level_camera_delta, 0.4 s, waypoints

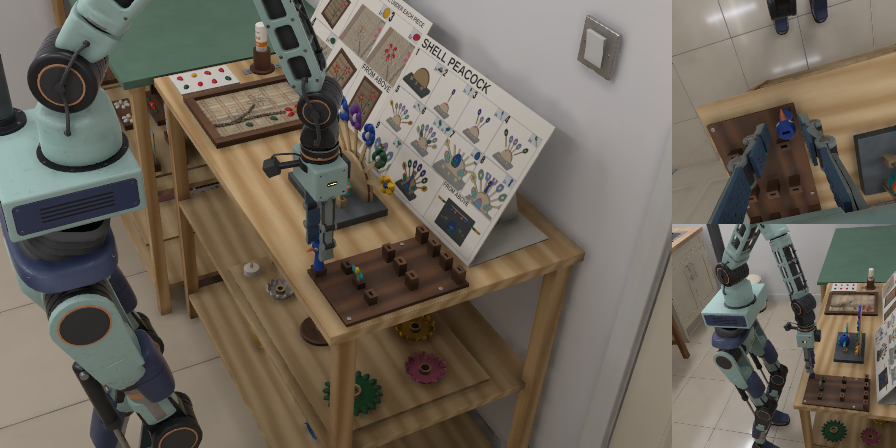R -7 989 1236, 1 100 0, -44 1 90, 42. Base. Camera 1066, 1 61 79, 100 -2 0

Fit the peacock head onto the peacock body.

R500500500500500500458 B500500500
